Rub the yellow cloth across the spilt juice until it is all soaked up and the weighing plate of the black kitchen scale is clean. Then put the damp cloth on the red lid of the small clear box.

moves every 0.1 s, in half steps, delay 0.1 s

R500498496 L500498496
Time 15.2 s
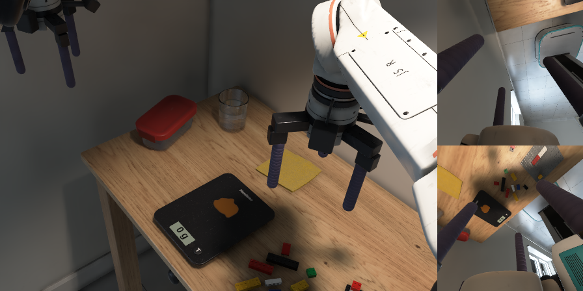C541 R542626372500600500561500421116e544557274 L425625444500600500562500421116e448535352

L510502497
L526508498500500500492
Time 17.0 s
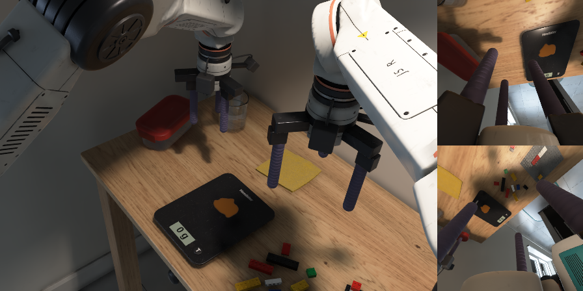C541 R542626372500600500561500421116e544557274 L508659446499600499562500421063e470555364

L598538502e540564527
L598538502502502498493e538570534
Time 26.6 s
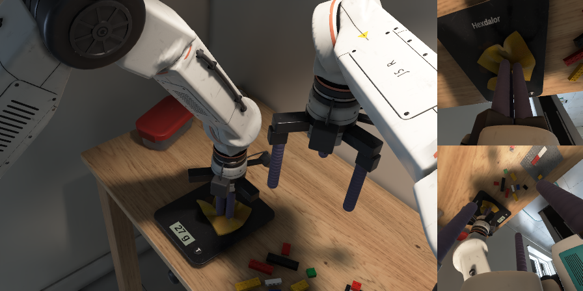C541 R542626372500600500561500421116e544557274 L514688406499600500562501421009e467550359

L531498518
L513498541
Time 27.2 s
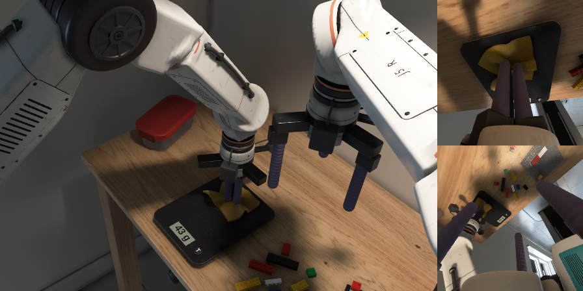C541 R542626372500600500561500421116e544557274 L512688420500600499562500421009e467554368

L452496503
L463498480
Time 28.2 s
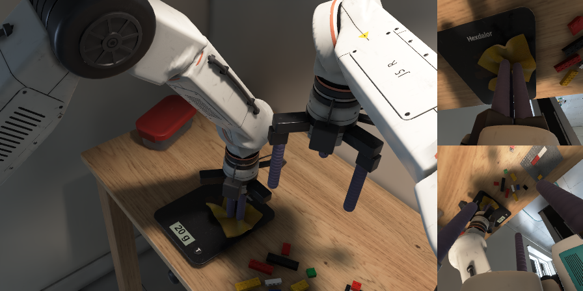C541 R542626372500600500561500421116e544557274 L518688408499600500562500421009e469553360

L489498553
L468498558
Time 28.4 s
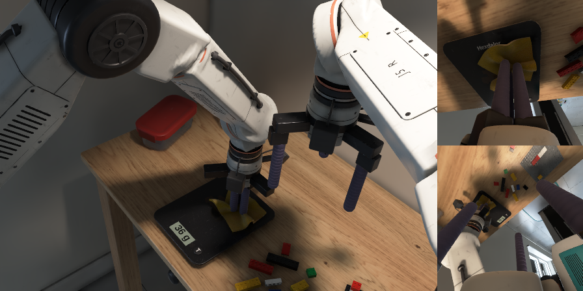C541 R542626372500600500561500421116e544557274 L517688414499600500562500421009e469554364

L453498547e486502531
L448494535
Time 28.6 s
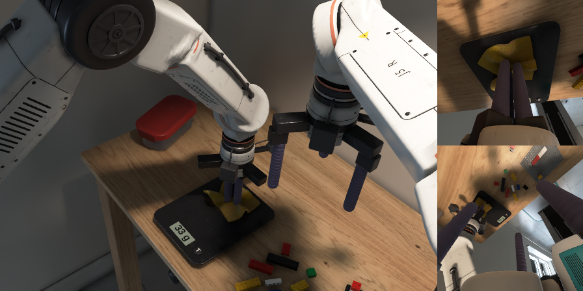C541 R542626372500600500561500421116e544557274 L512688420500600499562500421009e466553368

L462472525
L477450522
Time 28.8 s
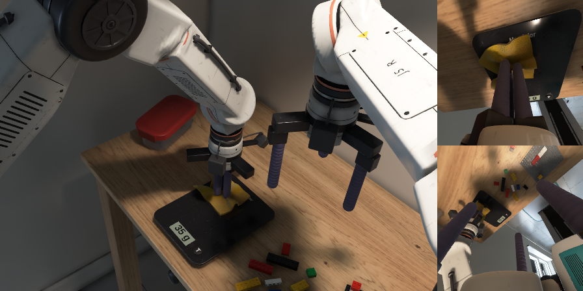C541 R542626372500600500561500421116e544557274 L508687422500600500562500421009e465553369

L480432529
L475428540
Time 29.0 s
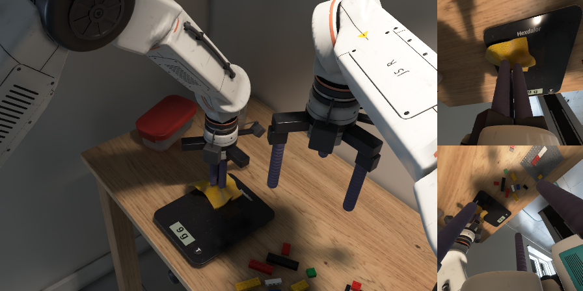C541 R542626372500600500561500421116e544557274 L506679426500600500562500421009e460548369

L473434544
L471446544
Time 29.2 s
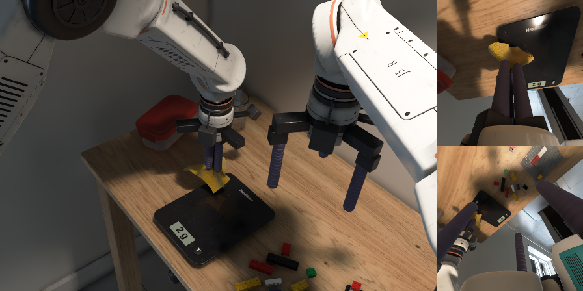C541 R542626372500600500561500421116e544557274 L503671431500600500562500421009e456545370

L478460535
L485474521
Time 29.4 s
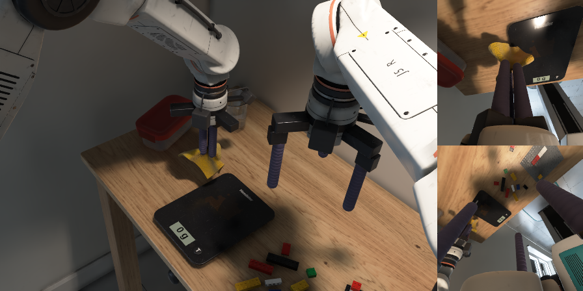C541 R542626372500600500561500421116e544557274 L500667436500600500562500421009e453544371

L493488508
hold
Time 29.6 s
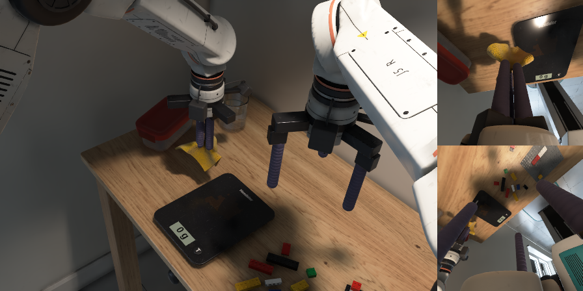C541 R542626372500600500561500421116e544557274 L499666437500600500562500421009e452544372

L500498498
hold
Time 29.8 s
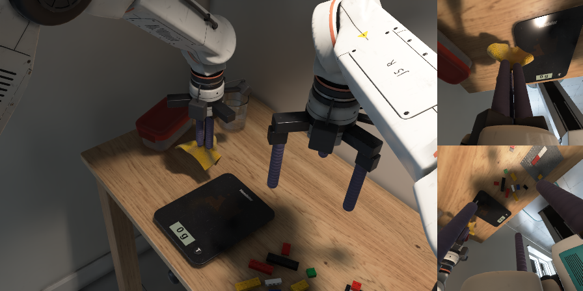C541 R542626372500600500561500421116e544557274 L499666437500600500562500421009e452544371

hold
hold
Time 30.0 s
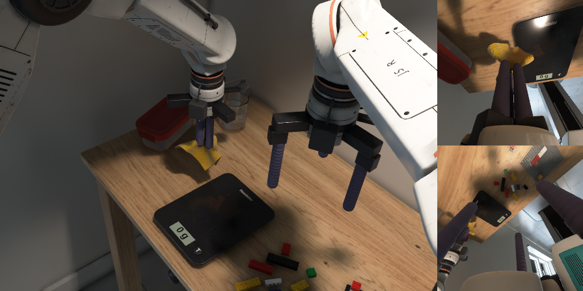C541 R542626372500600500561500421116e544557274 L499666437500600500562500421009e452544371

hold
hold
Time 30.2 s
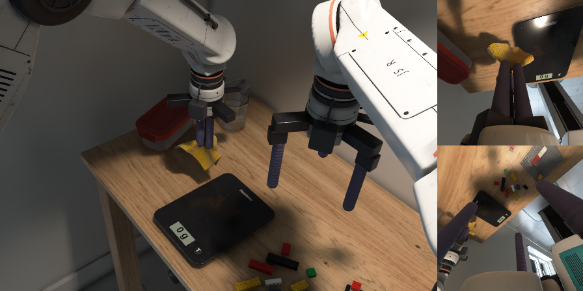C541 R542626372500600500561500421116e544557274 L499666437500600500562500421009e452544371

hold
L491496511
